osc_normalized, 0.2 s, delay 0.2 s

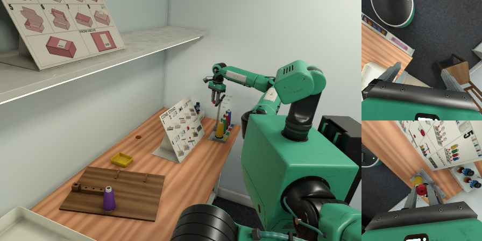R 102 -856 286, 0 0 -100, 53 -85 0, 27. L 433 488 427, 0 0 -100, 0 100 0, 110. Base. Camera 491 679 881, -11 -89 -43, -99 8 8

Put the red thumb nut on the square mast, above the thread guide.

[-0.136, -0.234, 0.053, 0.004, 0.007, 0.106, 1.00, 0.000, -0.002, 0.001, 0.000, 0.000, 0.000, -1.00, 0.000, 0.000, 0.000]
